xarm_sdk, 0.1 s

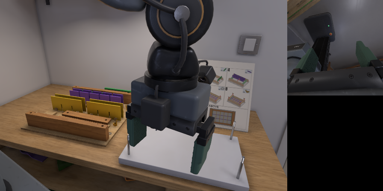R 262 -312 275, 0 0 -100, 0 -100 0, 94. Base. Camera 38 -418 463, 77 51 -39, 55 -83 1
arm.set_servo_cartesian([262.2, -312.5, 274.6, -179.9, -0.1, 0.0])
arm.set_gripper_position(850)
base.move(0.0, 0.0, 0.0)

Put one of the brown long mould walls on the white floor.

arm.set_servo_cartesian([261.9, -312.1, 275.0, -180.0, 0.0, 0.0])
base.move(27.6, 1.3, 5.7)
